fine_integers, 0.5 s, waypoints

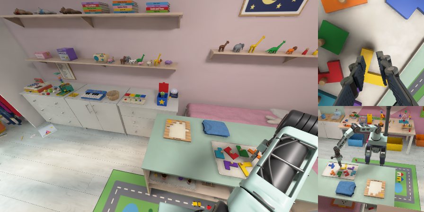R 454 -439 71, 0 0 -100, -72 -70 0, 26. Base. Camera 5 150 812, 78 14 -61, 17 -98 0
45367,-43886,7105,28909,-12238,-24,2570,0,0,0

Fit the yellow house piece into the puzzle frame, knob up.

44630,-37063,6481,28907,-12233,-10,2570,-6,-20,0
